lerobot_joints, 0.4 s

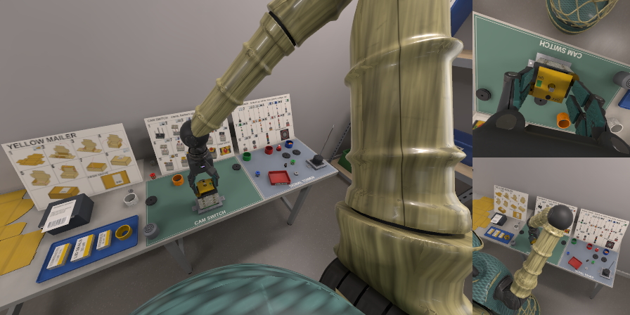R joints 145 17 34 128 -51 -41 63, 549 -57 144, 0 1 -100, -5 100 1, 71. Torso joints 541. Base. Camera 129 -31 637, 70 -27 -66, -36 -93 0
{"j1.pos": 144.5, "j2.pos": 16.6, "j3.pos": 34.2, "j4.pos": 127.5, "j5.pos": -51.4, "j6.pos": -41.0, "j7.pos": 62.8, "grip.pos": 64, "t1.pos": 541.2, "forward.pos": 0.0, "left.pos": 0.0, "turn_left.pos": 0.0}

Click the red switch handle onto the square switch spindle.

{"j1.pos": 145.4, "j2.pos": 17.1, "j3.pos": 34.7, "j4.pos": 127.6, "j5.pos": -50.6, "j6.pos": -42.0, "j7.pos": 62.3, "grip.pos": 61, "t1.pos": 541.3, "forward.pos": 0.0, "left.pos": 0.0, "turn_left.pos": 0.0}
